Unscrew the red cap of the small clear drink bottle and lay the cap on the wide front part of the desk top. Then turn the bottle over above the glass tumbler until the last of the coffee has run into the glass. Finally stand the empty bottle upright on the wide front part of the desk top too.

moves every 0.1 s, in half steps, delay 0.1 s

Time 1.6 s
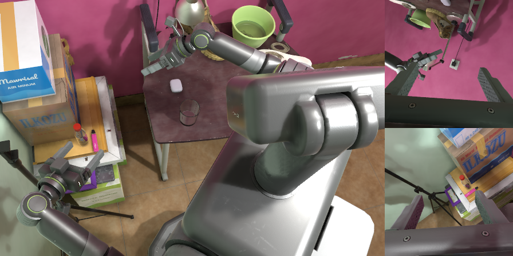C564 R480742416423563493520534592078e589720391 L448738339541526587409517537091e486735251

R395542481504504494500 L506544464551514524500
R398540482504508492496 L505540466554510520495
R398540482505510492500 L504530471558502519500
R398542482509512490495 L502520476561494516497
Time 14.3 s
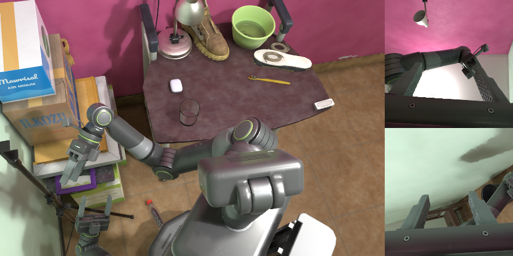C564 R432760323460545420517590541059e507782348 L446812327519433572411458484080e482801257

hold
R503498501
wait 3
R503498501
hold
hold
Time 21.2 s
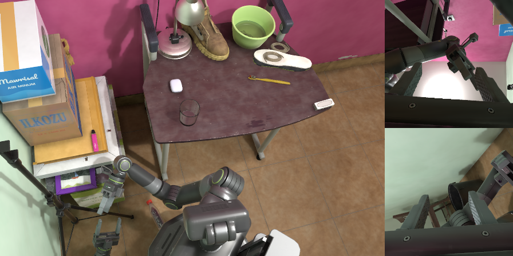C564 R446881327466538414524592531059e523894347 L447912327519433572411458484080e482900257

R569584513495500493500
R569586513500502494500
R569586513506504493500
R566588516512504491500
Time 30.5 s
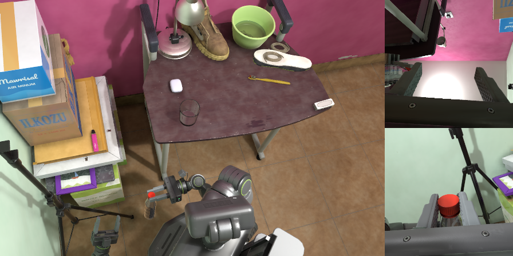C564 R490866343405498468469530590029e595881313 L447897327519433572411458484080e483886256

R500456500501500502500e498460501 L500456500e500460500
R500458500e498460501 L500458500e498460501
R502458499e498460501 L502458499e498460501
R502458499e500460500 L502458499e500458500
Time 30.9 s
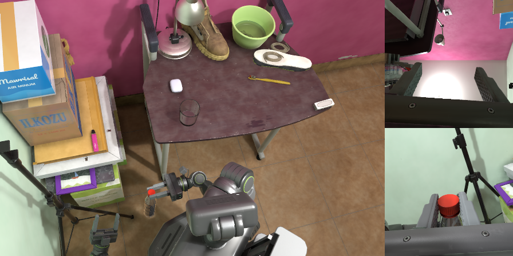C564 R490856343405497468469529590029e595872313 L447887327519433572411458484080e483877256

R502460499e500460500 L502460499e496458501
R500460500e498460501 L500460500e496458501
R500460500e498460501 L500460500e496458501
R501458497e498460501 L502458499e498460501
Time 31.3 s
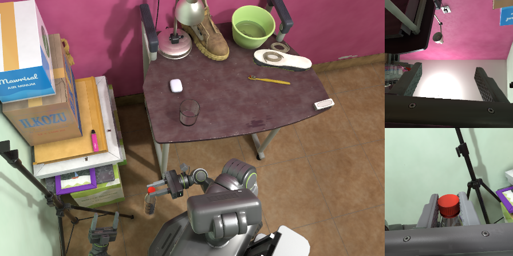C564 R490847343405497468469529590029e595863313 L447878327519433572411458484080e483868256

R501458497e500460500 L502458499e498460501
R502456499e498460501 L502456499e500460500
R502458499e499460503 L500458500e498460501
R502460499e499462503 L500460500e498460501
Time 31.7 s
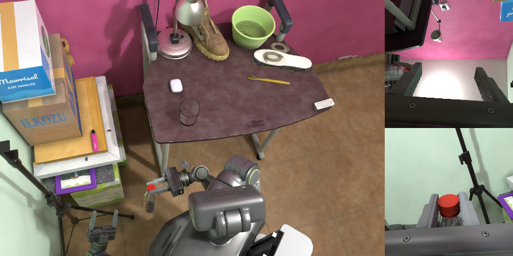C564 R490838343405497468469529590029e595854313 L447869327519433572411458484080e483859256

R500462500e499462503 L501460497e498460501
R500460500e498460501 L501460497e498458501
R502460499e500460500 L502460499e496458501
R502460499e500460500 L500460500e496458501
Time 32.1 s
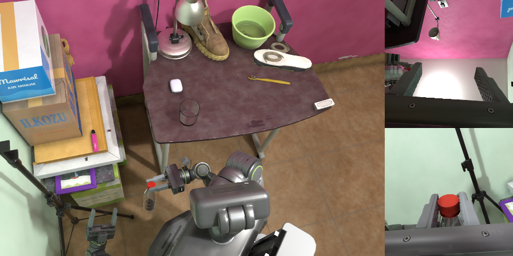C564 R489829343405497468469529590029e595845313 L447860327519433572411458484080e483850256

R502458499e498460501 L500456500e500460500
R502458499e498460501 L502456499e500460500
R502458499e498460501 L502460499e498458501
R502458499e498460501 L502458499e500460500
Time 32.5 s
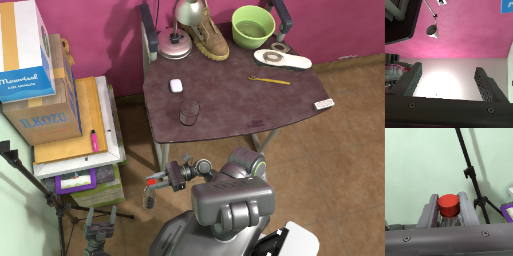C564 R490820343405497468469529590029e595836313 L447851327519433572411458484080e483841256

R500460500e498462501 L500458500e498460501
R502460499e498462501 L502460499e496460501
R502460499e498462501 L502460499e498460501
R502460499e498462501 L502460499e496460501
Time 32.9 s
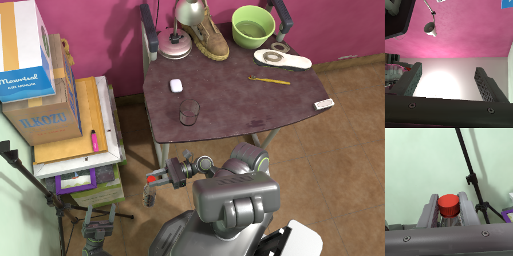C564 R490811343405497468469529590029e595827313 L447843327519433572411458484080e483832256

R501460497e498460501 L502460499e496458501
R501458497e498460501 L502456499e500458500
R502458499e499460503 L500456500e498458501
R502458499e499462503 L502458499e498460501
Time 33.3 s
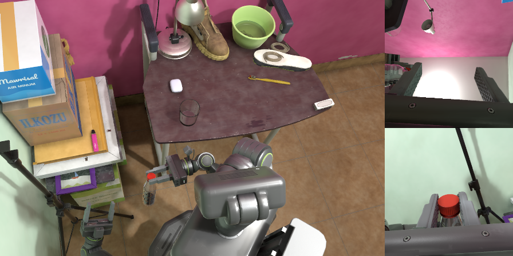C564 R490803342405497468469529590029e595818313 L447833327519433572411458484080e483823256

R500460500e499462503 L501460497e496460501
R500458500e498460501 L501460497e498458501
R502458499e498460501 L500458500e498458501
R502460499e500460500 L502458499e498460501
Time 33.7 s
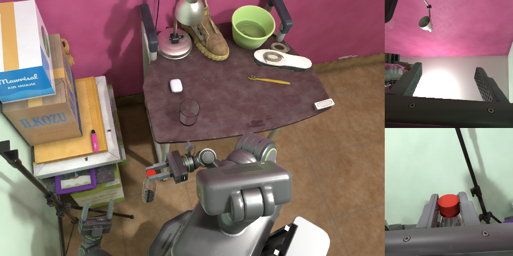C564 R489794343405497468469529590029e595809313 L447825327519433572411458484080e483814256

R502460499e498460501 L502458499e498460501
R502460499e498460501 L502460499e495458504
R502464499e500460500 L502466499e489456506
R502472499e500462500 L502472499e486456509
